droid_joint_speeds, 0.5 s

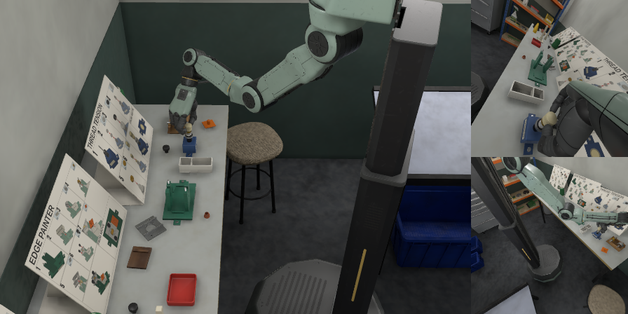R joints 28 35 59 35 -107 -107, 604 -165 97, 0 0 -100, 9 100 0, 16, tips 23 32 129, 23 81 131, 8 53 89, -14 48 80. Torso joints 743. Base. Camera -103 1222 1313, 26 -70 -66, -94 -34 -1

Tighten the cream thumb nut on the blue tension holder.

[-0.20, 0.42, -0.78, -0.49, -0.21, -1.24, 0.91, 0.000, 0.010, 0.000, 0.002, -0.010, 0.000, 0.000, 0.000, 0.000, 0.000, 0.000, 0.000, 0.000, 0.000, 0.000, 0.000]
